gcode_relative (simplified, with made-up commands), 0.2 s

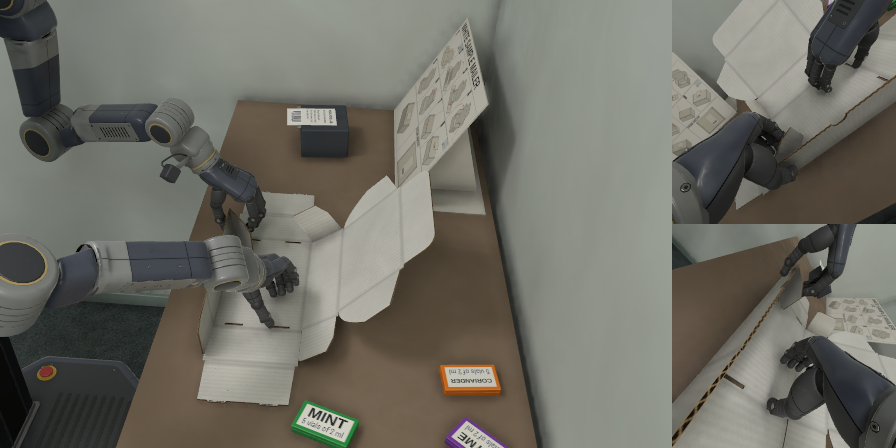R 546 -79 19, 32 2 -95, 3 100 3, 58, tips 15 11 124, 21 83 126, 4 83 125, -12 84 122, -27 86 110. L 458 92 53, 1 0 -100, -100 8 -1, 29, tips 15 -23 125, 21 -68 126, 4 -66 125, -12 -67 122, -27 -72 109. Base. Camera 667 -942 895, -2 78 -62, 100 5 4

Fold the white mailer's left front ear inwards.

T1 G91 G1 X0.0 Y0.0 Z0.0 A0.0 B0.0 C0.0 S65.8
T2 G91 G1 X-3.4 Y-7.9 Z-0.9 A0.0 B0.0 C0.0 S26.3
T2 M100 (thumb) 0.7 -5.3 -1.3
T2 M100 (index) -0.1 1.4 -0.5
T2 M100 (middle) 0.0 -2.5 -0.5
